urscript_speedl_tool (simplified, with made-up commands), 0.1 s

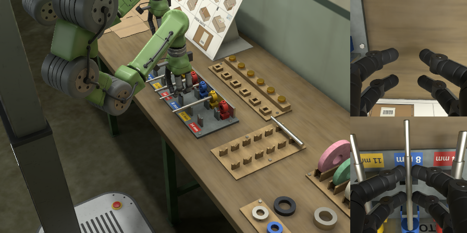R -29 931 1221, 0 100 0, -48 0 88, 4, tips 18 -10 147, 18 10 147, -18 10 147, -18 -9 147. L -95 902 1546, 0 100 -1, -48 1 88, 24, tips 18 20 147, 18 -20 147, -18 -20 147, -18 20 146. Base. Camera 1001, -3 65 76, 100 4 0

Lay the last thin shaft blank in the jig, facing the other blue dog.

right: speedl(in_tool([-0.009, 0.001, 0.018, 0.00, 0.00, 0.00]), a=5)
right: rq_move(255)
right: set_thumb([0.000, 0.000, 0.000])
right: set_index([0.000, 0.000, 0.000])
right: set_middle([0.000, 0.000, 0.000])
right: set_ring([0.000, 0.000, 0.000])
left: speedl(in_tool([0.000, 0.000, 0.000, 0.00, 0.00, 0.00]), a=5)
left: rq_move(207)
left: set_thumb([0.000, 0.000, 0.000])
left: set_index([0.000, 0.000, 0.000])
left: set_middle([0.000, 0.000, 0.000])
left: set_ring([0.000, 0.000, 0.000])
set_base([0.000, 0.000, 0.00])
